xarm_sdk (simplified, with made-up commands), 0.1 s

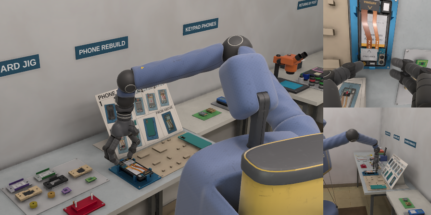R 762 147 50, -4 9 -99, -37 92 10, 63, tips 0 -43 169, 15 42 171, -15 42 171. Base. Camera -699 555 935, 85 -34 -40, -37 -93 1
arm.set_servo_cartesian([762.2, 147.1, 49.8, 174.2, -0.1, -158.2])
arm.set_gripper_position(349)
arm.move_thumb(0.0, -43.3, 169.0)
arm.move_index(15.2, 41.7, 170.9)
arm.move_middle(-15.2, 41.8, 170.7)
base.move(0.0, 0.0, 0.0)

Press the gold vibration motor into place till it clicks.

arm.set_servo_cartesian([765.1, 141.2, 52.7, 174.3, -0.1, -158.2])
arm.set_gripper_position(348)
arm.move_thumb(0.0, -43.4, 169.0)
arm.move_index(15.2, 41.1, 170.5)
arm.move_middle(-15.2, 41.6, 170.2)
